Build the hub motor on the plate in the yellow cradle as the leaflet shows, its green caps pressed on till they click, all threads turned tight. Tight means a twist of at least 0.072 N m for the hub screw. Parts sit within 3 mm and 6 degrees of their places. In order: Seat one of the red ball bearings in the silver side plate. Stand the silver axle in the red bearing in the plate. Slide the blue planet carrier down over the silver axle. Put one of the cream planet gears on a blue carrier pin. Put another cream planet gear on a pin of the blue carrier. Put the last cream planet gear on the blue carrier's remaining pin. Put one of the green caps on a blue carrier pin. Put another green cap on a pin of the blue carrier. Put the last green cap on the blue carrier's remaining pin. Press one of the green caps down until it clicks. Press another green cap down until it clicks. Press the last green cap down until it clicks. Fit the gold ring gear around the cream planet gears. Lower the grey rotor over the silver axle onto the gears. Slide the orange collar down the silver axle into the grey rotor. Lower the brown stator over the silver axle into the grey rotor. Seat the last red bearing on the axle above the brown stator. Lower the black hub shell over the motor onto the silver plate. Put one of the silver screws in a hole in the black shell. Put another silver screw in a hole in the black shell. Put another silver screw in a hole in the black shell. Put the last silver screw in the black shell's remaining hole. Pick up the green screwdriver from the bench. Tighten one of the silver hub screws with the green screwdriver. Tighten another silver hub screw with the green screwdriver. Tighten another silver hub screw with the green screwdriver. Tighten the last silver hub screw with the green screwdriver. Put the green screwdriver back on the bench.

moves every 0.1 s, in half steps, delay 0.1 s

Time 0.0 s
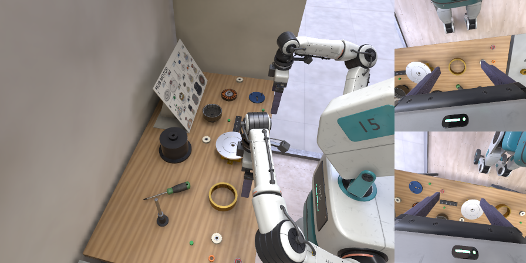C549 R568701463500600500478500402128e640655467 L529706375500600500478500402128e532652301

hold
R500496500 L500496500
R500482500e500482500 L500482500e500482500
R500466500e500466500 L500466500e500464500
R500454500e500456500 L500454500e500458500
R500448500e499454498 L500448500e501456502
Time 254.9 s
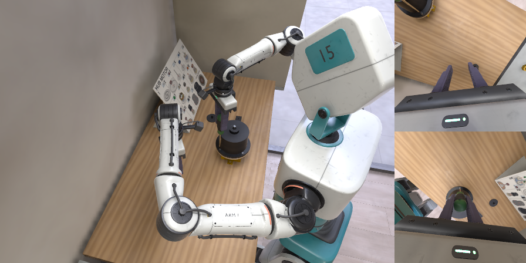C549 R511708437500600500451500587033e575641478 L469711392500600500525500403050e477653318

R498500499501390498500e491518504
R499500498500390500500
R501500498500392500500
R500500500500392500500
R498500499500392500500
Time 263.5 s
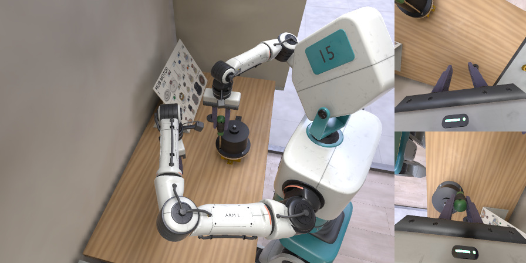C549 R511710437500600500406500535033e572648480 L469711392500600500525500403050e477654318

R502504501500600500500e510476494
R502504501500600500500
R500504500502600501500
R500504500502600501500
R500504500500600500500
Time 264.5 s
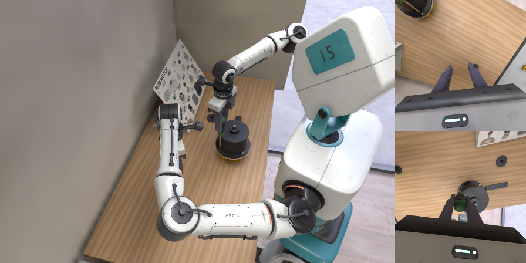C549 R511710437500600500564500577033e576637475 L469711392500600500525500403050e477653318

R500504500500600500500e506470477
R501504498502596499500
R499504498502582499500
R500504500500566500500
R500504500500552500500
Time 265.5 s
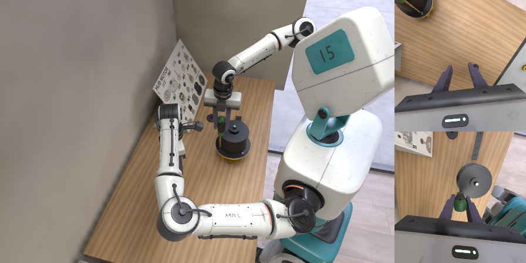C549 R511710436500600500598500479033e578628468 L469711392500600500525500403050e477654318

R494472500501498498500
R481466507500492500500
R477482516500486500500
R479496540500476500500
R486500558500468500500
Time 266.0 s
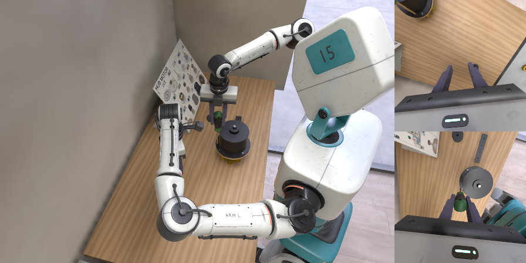C549 R507705439500600500599500486033e577628468 L469711392500600500525500403050e477653318

R504500576502466501500
R521498582502466501500
R533500569500466500500
R540502550500470500500
R541502526502480501500
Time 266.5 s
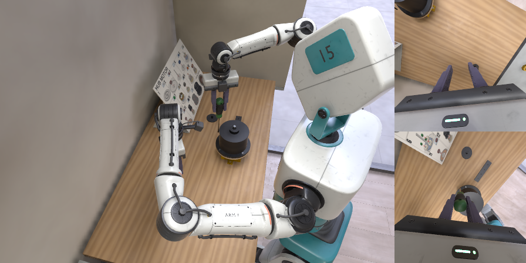C549 R512705459500600499598500519033e583633478 L469711392500600500525500403050e477654318

R534502505500484500500
R519502499501466498500
R506502500501444498500e502508507
R500502500500422500500
R500500500500406500500
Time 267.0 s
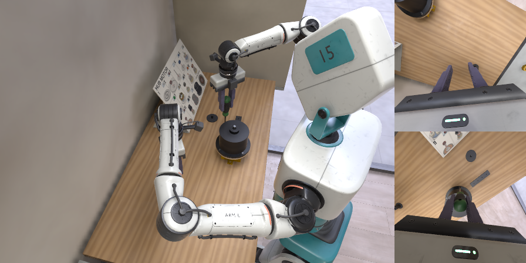C549 R518706460500600500584500554033e589635483 L469711392500600500525500403050e477654318

R501500502500400500500
R499498502500400500500
R498500499500400500500e496514507
R498500499500400500500
R500500500500400500500
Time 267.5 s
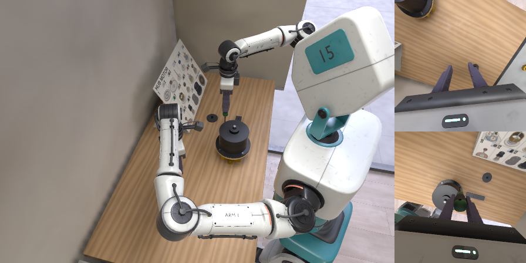C549 R518706461500600500505500600033e588640487 L469711392500600500525500403050e477654318

R499500502500400500500
R500500500500400500500
R498500499500400500500e495514505
R498500499500398500500
R498498499500398500500
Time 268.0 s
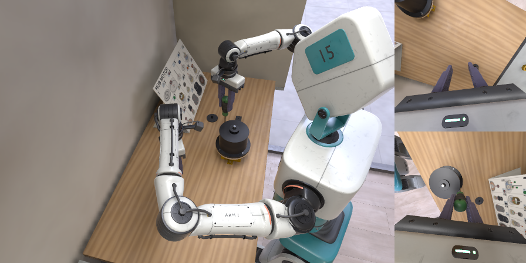C549 R518706461500600500427500568033e587646489 L469711392500600500525500403050e477654318

R500500500500400500500
R498500499500402500500e495512503
R499500498500414500500
R501498498502432501500
R500500500502462501500
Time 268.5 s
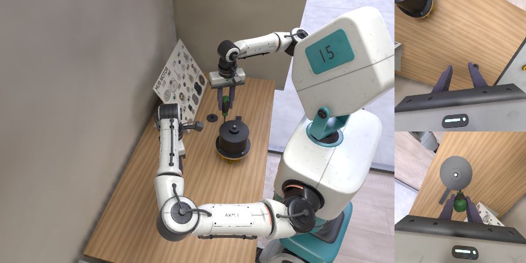C549 R517706461500600500403500477033e586650490 L469711392500600500525500403050e477654318

R500500500500488500500
hold
hold
R500504500
R499508502
R499512502
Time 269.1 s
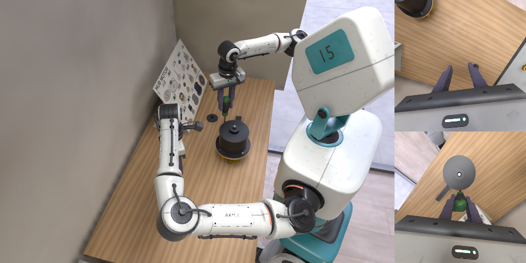C549 R517706461500600500406500467033e585651490 L469711392500600500525500403050e477654318

R500512500
R501510498
R500508500
R500506500500498500500
hold
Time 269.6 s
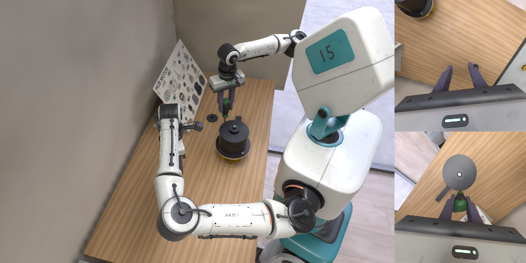C549 R517709461500600500406500467033e585652491 L469711392500600500525500403050e477653318

hold
R499504502500528500500
R499504502500560500500
R499504502500582500500e507486498
R500504500500594500500
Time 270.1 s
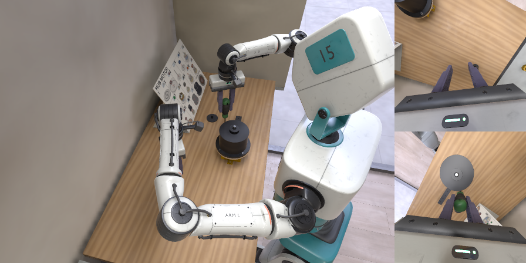C549 R517709461500600500401500487033e585652491 L469711392500600500525500403050e477654318

R502504501500600500500
R502504501500602500500
R502504501500602500500e507482496
R500504500500602500500
R500504500500604500500
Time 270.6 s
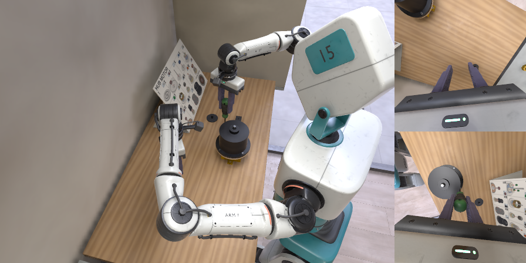C549 R518709461500600500431500572033e587647490 L469711392500600500525500403050e477653318

R500504500500604500500
R500504500500602500500e508478492
R500504500500602500500
R500504500500602500500
R500504500500602500500
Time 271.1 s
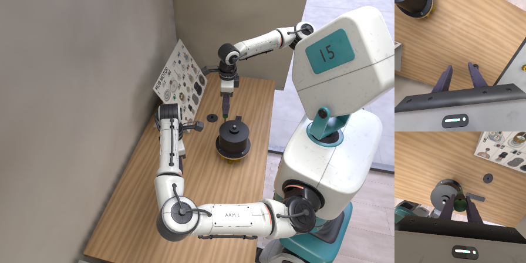C549 R518709461500600500521500598033e588642487 L469711392500600500525500403050e477653318

R500504500500602500500
R501504498502602501500e506474485
R501504498502602501500
R500504500500602500500
R500504500500604500500
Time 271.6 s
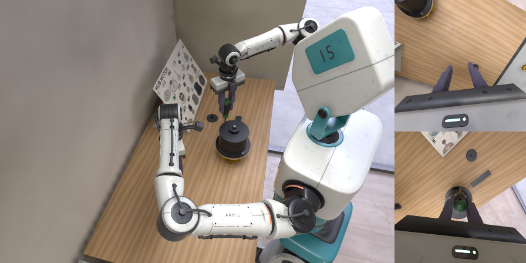C549 R518709460500600500592500539033e589636484 L469711392500600500525500403050e477654318

R498504499500600500500e501474480
R498504499500586500500
R498504499500570500500
R500504500500540500500
R500504500500514500500
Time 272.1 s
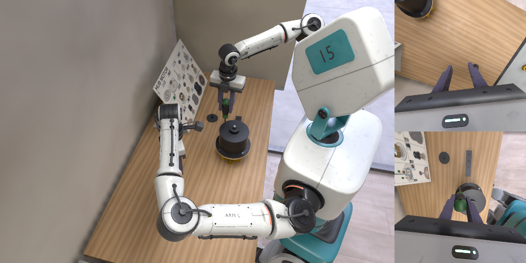C549 R518709460500600500592500461033e589630480 L469711392500600500525500403050e477654318

hold
hold
R499496502
R500488500500496500500
R500488500500470500500
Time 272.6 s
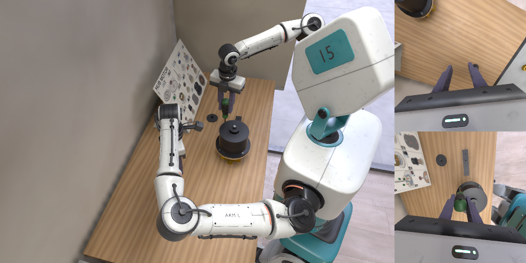C549 R518708460500600500587500451033e589630479 L469711392500600500525500403050e477654318

R502496501500440500500
R502500501500416500500
R500500500500400500500
R499500502500394500500e498520516
R499500502500392500500
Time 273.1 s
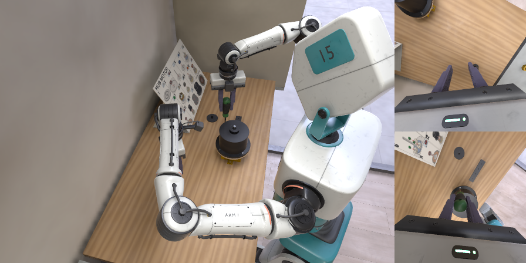C549 R518707460500600500598500521033e589634483 L469711392500600500525500403050e477654318

R502500501500392500500
R499500502500392500500
R499500502500392500500
R500500500500392500500e497518510
R500500500500390500500
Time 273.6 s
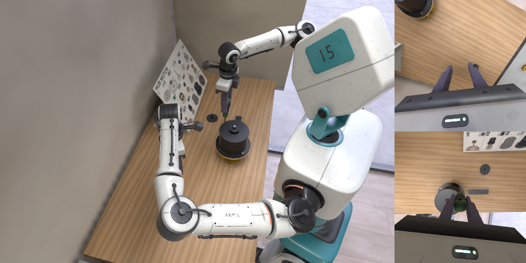C549 R518707461500600500532500595033e588641487 L469711392500600500525500403050e477653318

R499498502500390500500
R498500501500392500500
R498500499500392500500e496516505
R498500499500392500500
R500498500500392500500
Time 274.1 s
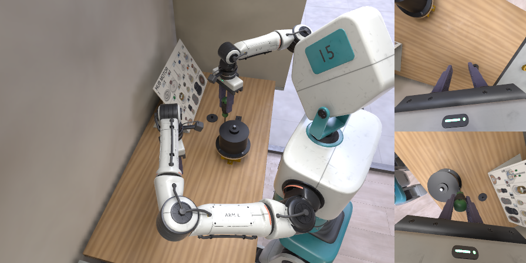C549 R518707461500600500434500575033e587646489 L469711392500600500525500403050e477654318

R500500500500392500500
R498500499500392500500e493512502
R499500498501392498500
R499500498500390500500
R501500498500390500500
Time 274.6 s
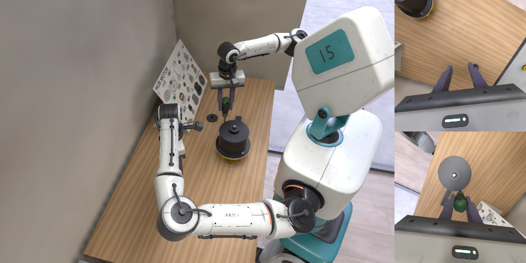C549 R517707461500600500402500481033e585651491 L469711392500600500525500403050e477653318

R501500498500394500500
R500500500502408501500e496506501
R501500498500428500500
R500498500500458500500
hold
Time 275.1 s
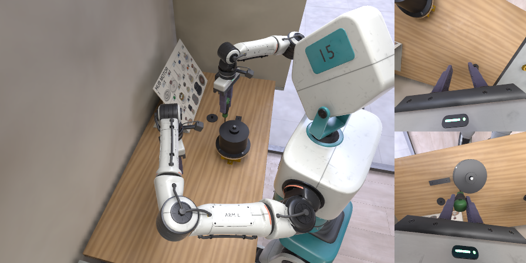C549 R517707460500600500449500414033e584654491 L469711392500600500525500403050e477653318

R500500500
hold
hold
hold
R500508500
R500514500500504500500
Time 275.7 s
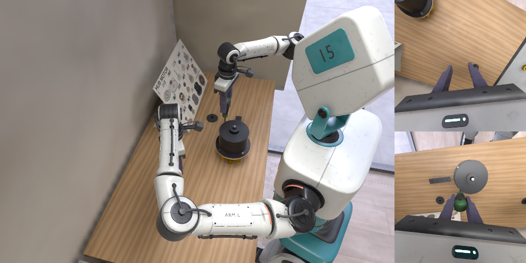C549 R517708461500600500451500413033e584655492 L469711392500600500525500403050e477653318

R500510500500530500500
R500504500500560500500
R499504502500584500500
R499504502500602500500e507486498
R499504502500608500500
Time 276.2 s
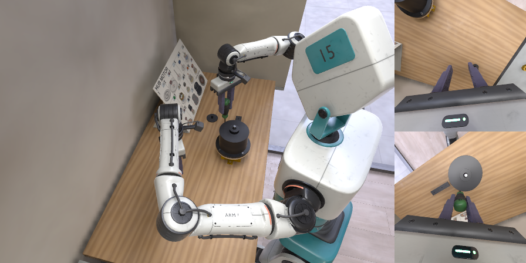C549 R517709461500600500420500440033e585654492 L469711392500600500525500403050e477653318

R499504502500610500500
R499504502500610500500e507482496
R502504501500610500500
R502504501500610500500
R502504501500610500500
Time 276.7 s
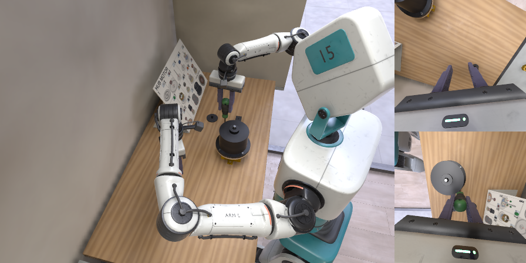C549 R518709461500600500412500547033e586649490 L469711392500600500525500403050e477654318

R502504501500610500500e507482496
R500504500500610500500
R500504500500610500500
R501504498500610500500e505478491
R501504498500610500500
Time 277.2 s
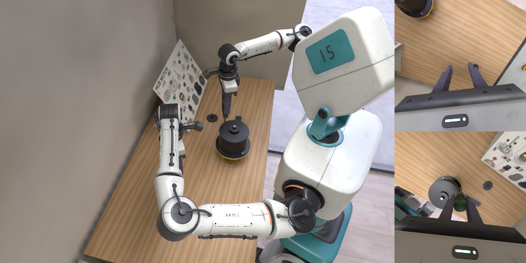C549 R518709461500600500497500600033e587645489 L469711392500600500525500403050e477653318

R501504498500610500500
R500504500500610500500
R500504500500610500500e504476486
R500504500500610500500
R501504498500610500500
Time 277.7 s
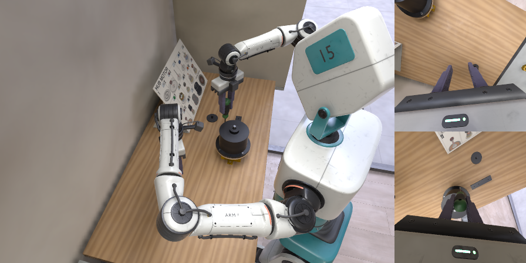C549 R518709461500600499585500553033e589639486 L469711392500600500525500403050e477653318

R499504498500610500500
R498504499501606498500e499472479
R498504499500592500500
R500504500500574500500
R500504500500544500500
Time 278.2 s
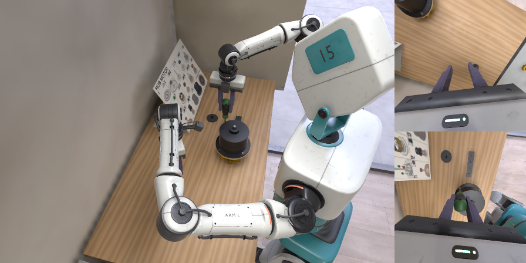C549 R518709460500600500593500462033e589632482 L469711392500600500525500403050e477653318

hold
hold
R500496500
R500488500500496500500
R500488500500470500500
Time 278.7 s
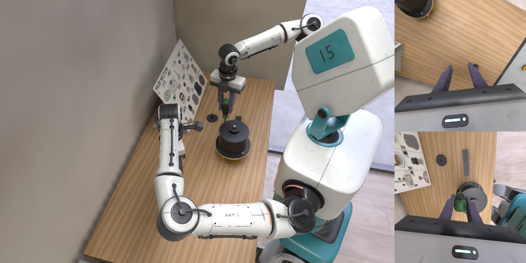C549 R518709460500600500587500451033e590631481 L469711392500600500525500403050e477653318

R500496500500440500500
R502500501500416500500
R501500502500400500500
R502500501500394500500
R500500500500392500500e497520512
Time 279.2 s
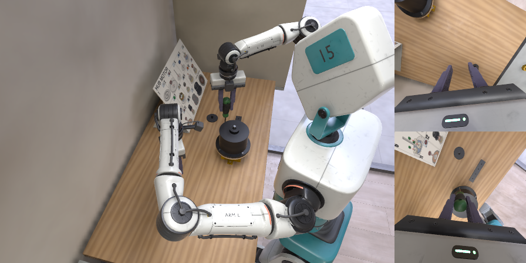C549 R518708461500600500598500521033e589635484 L469711392500600500525500403050e477653318

R500500500500392500500
R499500502500392500500
R499500502500392500500
R499500502500392500500e497518510
R499500502500392500500
